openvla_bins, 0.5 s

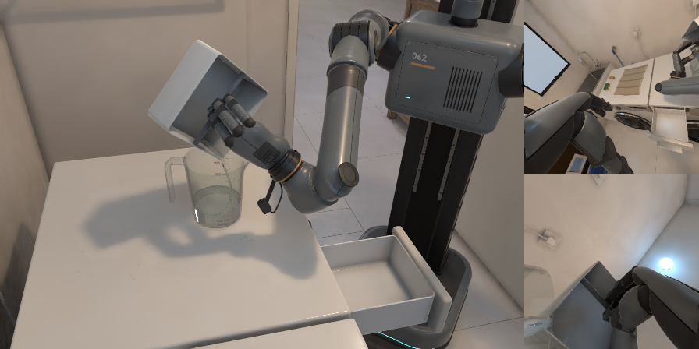R -76 -112 844, -58 -72 39, -43 -14 -89, 3, tips 16 34 123, 24 54 124, 6 54 125, -13 50 120. L 421 -223 698, -1 82 57, 53 -48 70, 96, tips 17 13 122, 29 -106 123, 6 -107 125, -18 -107 121. Camera 760, 1 -82 -57

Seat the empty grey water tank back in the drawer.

131 130 126 135 124 134 0 128 128 128 128 128 128 128 128 128 128 128 128 128 128 128 128 128 128 255 128 128 128 128 128 128 128 128 128 128 128 128
